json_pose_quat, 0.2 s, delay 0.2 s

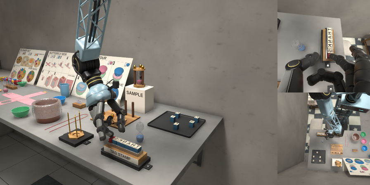R 509 -214 80, 2 -58 -81, -99 -14 8, 32, tips 0 -27 176, 30 91 178, 0 28 177, -30 -25 119. Base. Camera 88 -767 423, 67 69 -29, 71 -70 -1
{"arm": {"position": [0.509, -0.214, 0.080], "rotation": [0.227, 0.728, -0.614, 0.205], "gripper": 0.032, "thumb": [0.000, -0.027, 0.176], "index": [0.030, 0.091, 0.178], "middle": [0.000, 0.028, 0.177], "ring": [-0.030, -0.025, 0.119]}, "base": [0.000, 0.000, 0.000]}

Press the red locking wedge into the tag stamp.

{"arm": {"position": [0.506, -0.215, 0.076], "rotation": [0.226, 0.727, -0.615, 0.204], "gripper": 0.013, "middle": [0.000, 0.019, 0.180]}}
